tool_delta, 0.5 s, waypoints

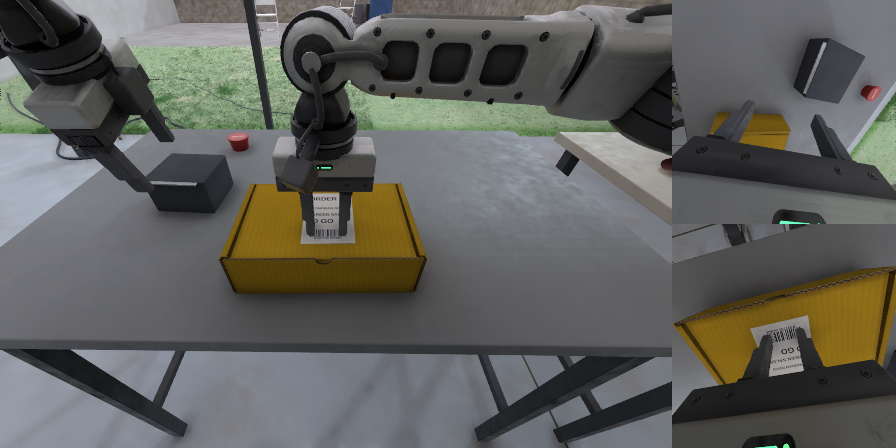R -13 253 278, 0 100 0, -100 0 0, 34. L -248 173 327, 0 95 31, -1 -31 95, 80. Base. Head 0 42. Camera 343, 0 67 74, 100 0 0

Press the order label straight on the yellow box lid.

R498487465500500500510 L500500500500500500500 B500500500
